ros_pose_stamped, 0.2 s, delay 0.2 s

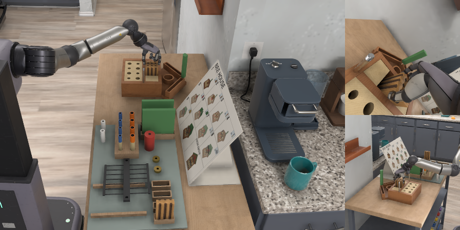R 467 -529 933, -7 0 -100, 6 -100 0, 35, tips 13 7 105, 13 72 106, 5 38 53, -8 36 46. Base. Camera -1024 -564 1897, 76 -4 -65, 0 -100 6
pose: {position: {x: 0.4670, y: -0.5290, z: 0.9327}, orientation: {x: -0.999, y: -0.030, z: 0.036, w: 0.000}}
gripper: {position: 0.0354}
thumb: {thumb_x: 0.0131, thumb_y: 0.0066, thumb_z: 0.1047}
index: {index_x: 0.0128, index_y: 0.0716, index_z: 0.1056}
middle: {middle_x: 0.0054, middle_y: 0.0377, middle_z: 0.0528}
ring: {ring_x: -0.0083, ring_y: 0.0365, ring_z: 0.0464}
base: {forward: 0.0000, left: 0.0000, turn_left: 0.000}

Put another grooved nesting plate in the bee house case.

pose: {position: {x: 0.4672, y: -0.5292, z: 0.9288}, orientation: {x: -0.999, y: -0.030, z: 0.036, w: 0.000}}
gripper: {position: 0.0446}
thumb: {thumb_x: 0.0131, thumb_y: -0.0009, thumb_z: 0.1047}
index: {index_x: 0.0128, index_y: 0.0792, index_z: 0.1055}
middle: {middle_x: 0.0054, middle_y: 0.0367, middle_z: 0.0568}
ring: {ring_x: -0.0083, ring_y: 0.0345, ring_z: 0.0504}
